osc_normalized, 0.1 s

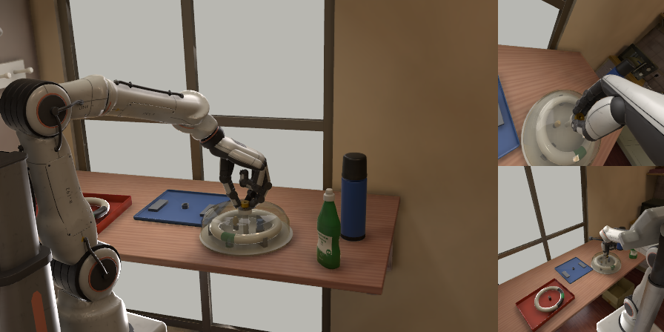R 507 -151 870, 1 0 -100, 66 -75 0, 14, tips 22 47 176, 33 78 178, 10 86 178, -14 58 81, -31 59 73. Base. Camera -749 -806 1433, 85 43 -31, 44 -90 -3

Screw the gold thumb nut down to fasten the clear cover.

[0.000, -0.001, 0.006, -0.002, -0.001, -0.241, 1.00, 0.000, 0.000, 0.000, 0.000, 0.000, 0.000, 0.000, 0.000, 0.000, 0.000, 0.000, 0.000, 0.000, 0.000, 0.000, 0.000, 0.000, 0.000]
